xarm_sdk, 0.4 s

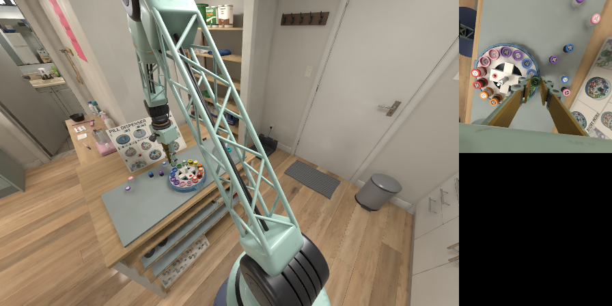R 777 -83 120, 1 2 -100, 99 17 1, 25. Base. Camera 41 150 746, 55 -54 -63, -70 -71 0
arm.set_servo_cartesian([776.9, -83.5, 119.8, 179.4, -0.8, 99.7])
arm.set_gripper_position(119)
base.move(0.0, 0.0, 0.0)

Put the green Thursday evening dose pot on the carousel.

arm.set_servo_cartesian([771.4, -113.8, 113.0, 179.9, 0.2, 99.1])
arm.set_gripper_position(96)
base.move(-0.1, -0.1, 0.0)
